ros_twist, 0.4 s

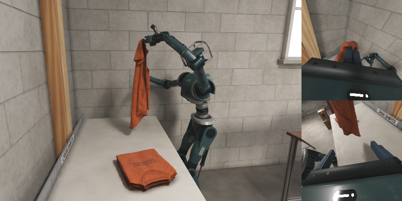R 485 -239 1163, 17 87 -47, 98 -19 0, 110. L 507 102 1582, 63 -76 -17, -77 -64 0, 3. Base. Camera 689 1775 1527, -14 -96 -23, -99 14 0

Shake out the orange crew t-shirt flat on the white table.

right_twist: {linear: {x: 0.000, y: 0.000, z: 0.000}, angular: {x: 0.00, y: 0.00, z: 0.00}}
right_gripper: {position: 0.110}
left_twist: {linear: {x: 0.000, y: 0.000, z: 0.000}, angular: {x: 0.00, y: 0.00, z: 0.00}}
left_gripper: {position: 0.000}
cmd_vel: {linear: {x: 0.000, y: 0.000}, angular: {z: 0.000}}
